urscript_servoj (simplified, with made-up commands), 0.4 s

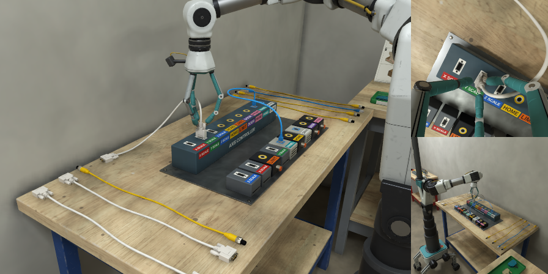R joints 111 32 -117 85 -72 76 -44, 574 -111 133, 0 0 -100, 0 -100 0, 28, tips 0 -20 200, 17 10 199, -19 11 199. Torso joints 369. Base. Camera -15 709 532, 52 -75 -41, -82 -57 0
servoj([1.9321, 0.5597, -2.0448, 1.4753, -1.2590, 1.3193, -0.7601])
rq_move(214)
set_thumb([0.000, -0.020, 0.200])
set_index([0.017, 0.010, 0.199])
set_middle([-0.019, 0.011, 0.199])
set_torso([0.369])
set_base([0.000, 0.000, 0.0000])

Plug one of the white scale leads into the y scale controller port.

servoj([1.9317, 0.5608, -2.0444, 1.4721, -1.2587, 1.3205, -0.7632])
rq_move(255)
set_thumb([0.000, -0.007, 0.198])
set_index([0.004, 0.003, 0.197])
set_middle([-0.005, 0.003, 0.197])
